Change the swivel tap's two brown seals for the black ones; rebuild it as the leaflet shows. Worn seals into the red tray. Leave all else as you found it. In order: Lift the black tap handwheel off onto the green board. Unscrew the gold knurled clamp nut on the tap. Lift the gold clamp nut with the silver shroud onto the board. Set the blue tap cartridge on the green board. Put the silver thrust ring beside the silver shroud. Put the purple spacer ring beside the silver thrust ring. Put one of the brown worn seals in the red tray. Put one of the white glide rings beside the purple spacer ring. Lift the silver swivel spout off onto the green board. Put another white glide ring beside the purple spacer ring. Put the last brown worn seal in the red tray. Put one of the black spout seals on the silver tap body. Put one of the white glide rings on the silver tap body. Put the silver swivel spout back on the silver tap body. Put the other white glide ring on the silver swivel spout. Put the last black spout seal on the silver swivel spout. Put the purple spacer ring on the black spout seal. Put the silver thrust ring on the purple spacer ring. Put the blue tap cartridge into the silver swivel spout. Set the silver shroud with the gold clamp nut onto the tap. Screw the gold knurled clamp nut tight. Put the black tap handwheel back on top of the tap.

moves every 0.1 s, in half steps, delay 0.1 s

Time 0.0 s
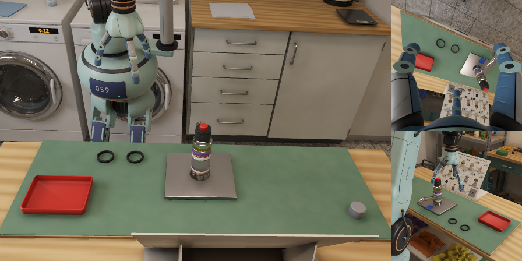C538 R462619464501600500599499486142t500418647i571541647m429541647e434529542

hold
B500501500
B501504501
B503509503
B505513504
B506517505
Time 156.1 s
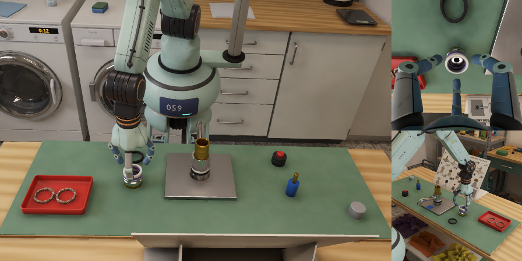C538 R467675424500600501587500451063t500460646i534520647m466520646e484550482

R500514500
R500508500
hold
hold
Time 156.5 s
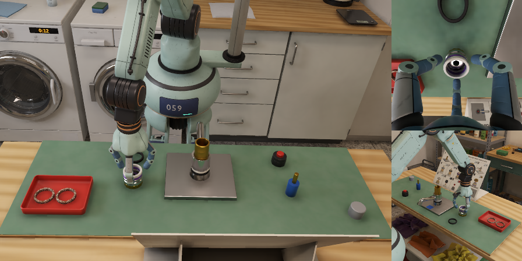C538 R467678424500600501587500451063t500460646i534520647m466520646e483551481

hold
Rt500504500i496497500m504498500
hold
Rt500504500i496497500
Rt500504500i496498500m503498500
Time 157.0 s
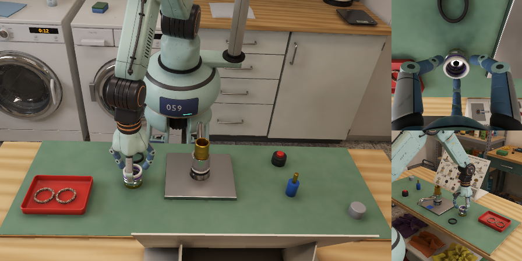C538 R467678424500600500587500451056t500464646i531518647m469518646e483551481

Rt500504500i496498500m503498500
Rt500504500i496498500m503498500
Rt500504500i496498500m503498500
Rt500502500i497498499
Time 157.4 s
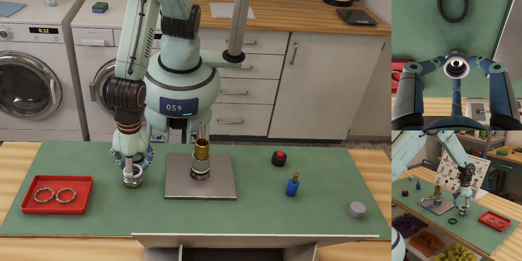C538 R467678424500600500587500451050t500467646i528516647m471517646e483551481

Rt500505498i493496497m507496498
hold
R500496500t500506499i492496498m508495498
R500488500t500506499i493496498m508496498
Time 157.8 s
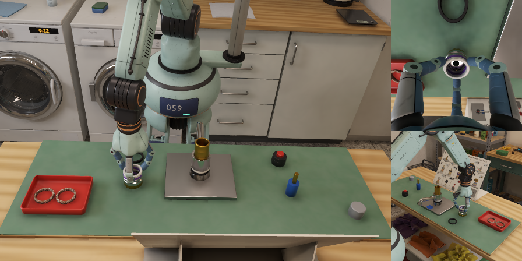C538 R467678424500600500587500451048t500468646i527516646m471516646e483551481

R502472501500502500500
R508456503500506500500
R526442504500512500500
R552434509500518500500
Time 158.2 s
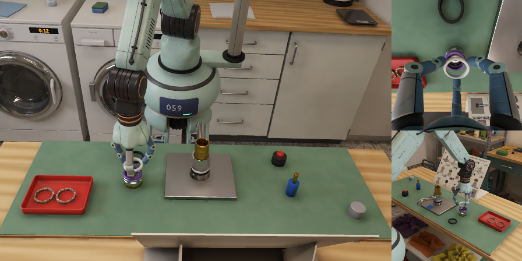C538 R468671424500600500585500448048t500468647i527516646m472516646e484548484

R573438514500520500500
R585448516500520500500
R592454516500522500500
R594460517500522500500
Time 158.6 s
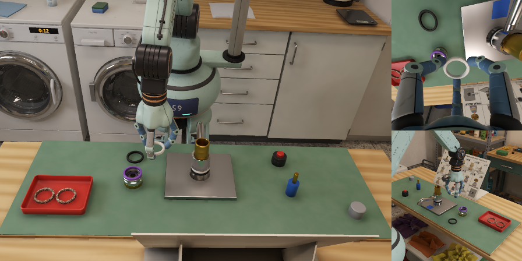C538 R485658427500600500576500435048t500468647i527516646m472516646e492540493

R595464517501520498500
R593470518501520498500
R582480515501518498500
R564494511501514498500
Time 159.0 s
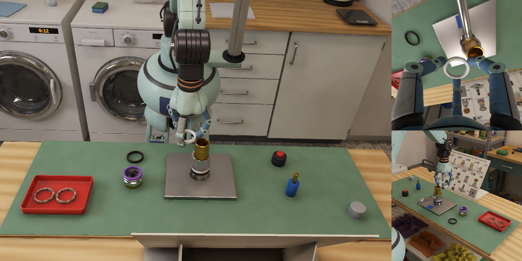C538 R506650431499600500565500424048t500468647i527516646m472516646e499535500

R542506506501510498500
R524512504500506500500
R510514501
R504512501501502498500
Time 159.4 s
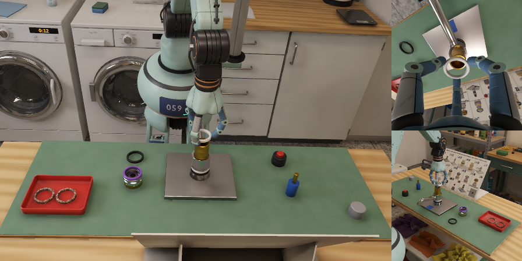C538 R514652432499600500560500420048t500468647i527516646m472516646e503535500

hold
R500502500
Ri494495498
hold
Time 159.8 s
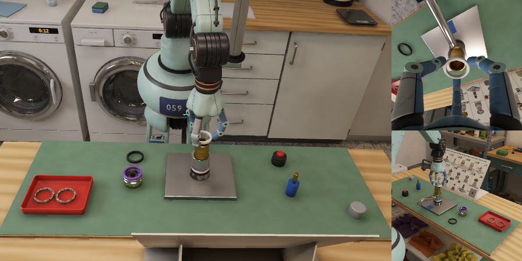C538 R514653432500600500559500419048t500468647i527516646m472516646e503536500

hold
R500506500
R501512498500498500500
R501512498500484500500
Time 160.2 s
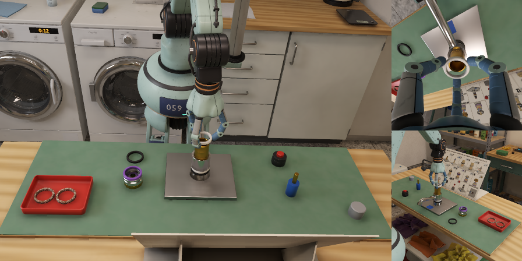C538 R514654432500600500559500420048t500468647i527515646m472516646e503536499

R500510500500468500500
R500508500500462500500
R500506500500462500500
R500504500500462500500
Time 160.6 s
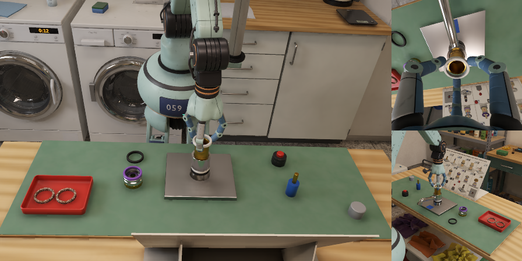C538 R514656432500600500576500435048t500468647i527515646m472517646e503537498

R500504500500462500500
R500504500500462500500
R500506500500462500500
R500508500500462500500
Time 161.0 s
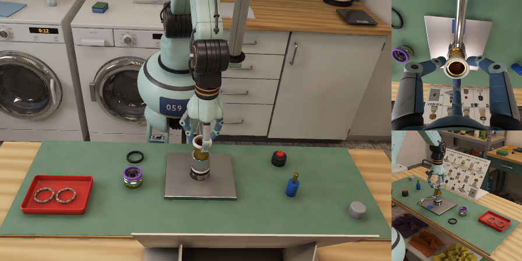C538 R514657432500600500592500460048t500468647i527515646m472517646e503537497

R500510500500464500500
R500518500500466500500
R500526500500468500500
R500532500500476500500
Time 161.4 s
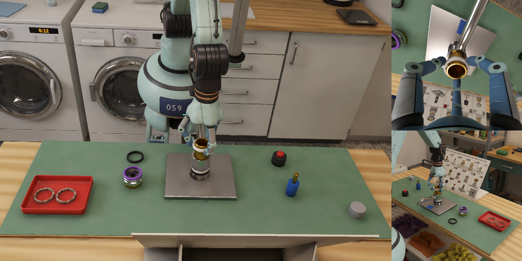C538 R514660432500600500599500487048t500468647i527515646m472517646e504538496

R500534500500484500500
R500528500
R500518500500498500500t500506498i493497499m507495498
hold
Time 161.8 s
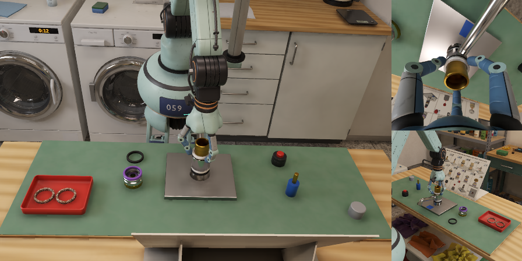C538 R514667432500600500600500497048t500468647i527515646m472517646e504541492

R500502500
hold
hold
Rt500503500i496497499m505497499
Rt500493503i508504503m493504503
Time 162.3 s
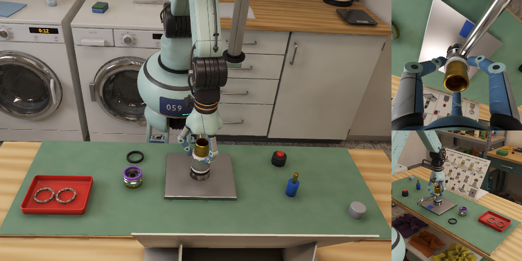C538 R514667432500600500600500497048t500468646i527516647m472516646e504541491

Rt500470505i522512504m480512504
Rt500459502i537522501m464521502
Rt500460497i536521497m464521498
Rt500478496m476514496
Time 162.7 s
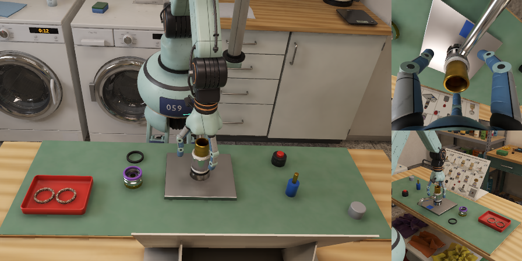C538 R514667432500600500600500497110t500435651i554531651m446531651e504541491

Rt500489496m489506496
Rt500495498i504502498m496502498
Ri502501499
hold
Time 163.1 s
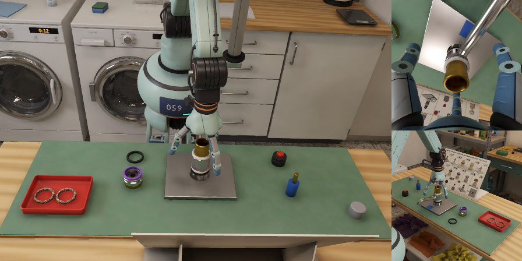C538 R514667432500600500600500497142t500418646i570541647m430541647e504541491

R500496500t500509501i493496500m507496500
R500484500t500514500i490494500m510494500
R500468500i490494500m510494500
R500448500t500508499i491495499m509495499
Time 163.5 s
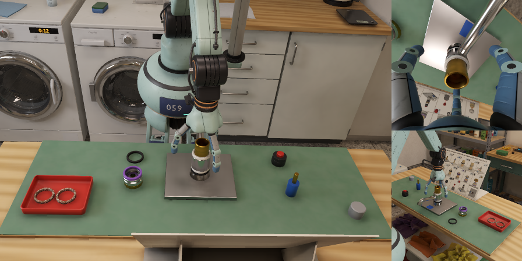C538 R514665432500600500600500497128t500428647i562536647m438536647e504541492

R497440501t500506500i491495500m509495500
R490444505t500505500i490494500m510495500
R473462510t500505500i490494500m510494500
R447488518500502500500t500507500i490494500m510494500
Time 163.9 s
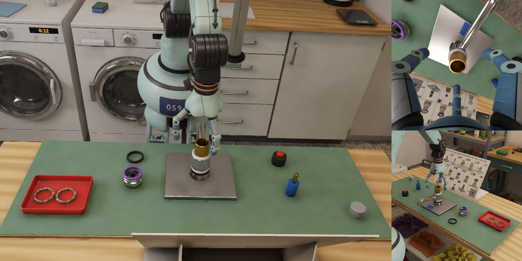C538 R513653433500600500600500497106t500436647i551530647m448530647e503536499

R429510525t500508500i490494500m510494500
R416528531502502501500t500509500i490494498m510494498
R411538533502502501500t500509500i490494494m510494494
R413540532500502500500t500509500
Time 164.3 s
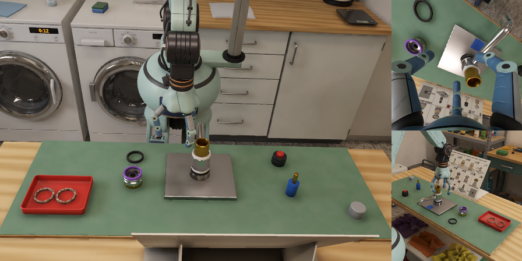C538 R496656439500600500600500496081t500446647i539523646m461523646e498534503

R413542532t500508500i495497494m505497494
R416548531499502502500t500512494i498499497m502499497
R423556529501504503500t500504498i498499499m502499499
R433564524t500504500i494497498m506497498
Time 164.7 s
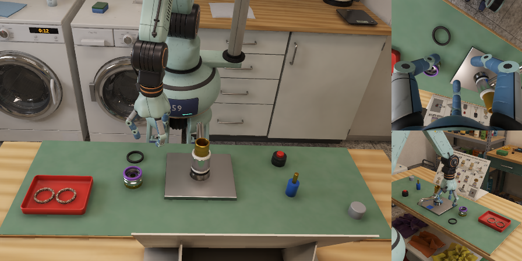C538 R477666446500600500600499494062t500458644i532519639m467519639e491535500

R447568518500502500500t500502498i500501500m500500499
R469560511t500503499i499499500m501499500
R485546506t500505498i497498499m503498499
R495530503t500502497i502501500m498501501
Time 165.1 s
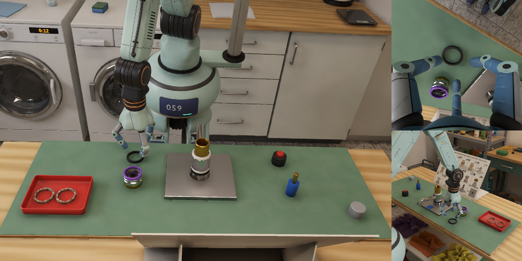C538 R468680449501600500600499493057t500461643i531518639m469518639e484542492

R497520501
R500512500
R500508500
hold
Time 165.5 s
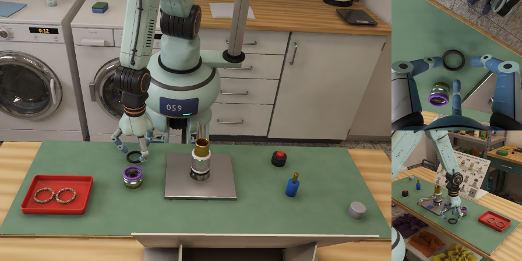C538 R467684450500600500600500492058t500463640i532519639m468518639e482545489

hold
R498502499500516500500
R498502499500530500500
R498502499500532500500
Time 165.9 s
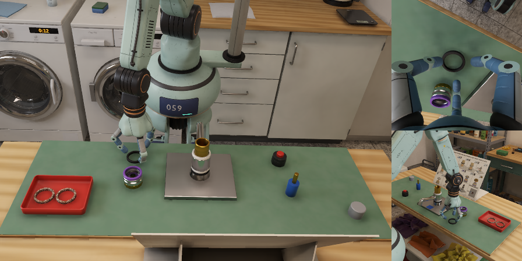C538 R467685450500600500599500484059t500463640i532519639m468519639e482545488

R498502499499532502500
R498504499499534502500
R497504501500534500500
R496502501500532500500
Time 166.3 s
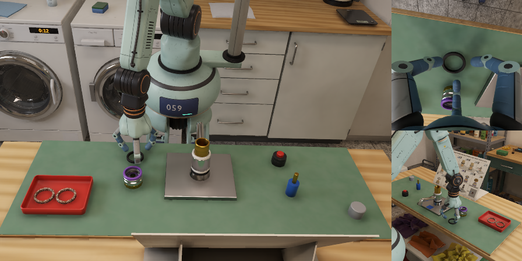C538 R466685450500600500592500460059t500463640i532519639m468519639e482545488

R496502499500532500500
R498504499500534500500
R500504500500534500500
R500504500500532500500
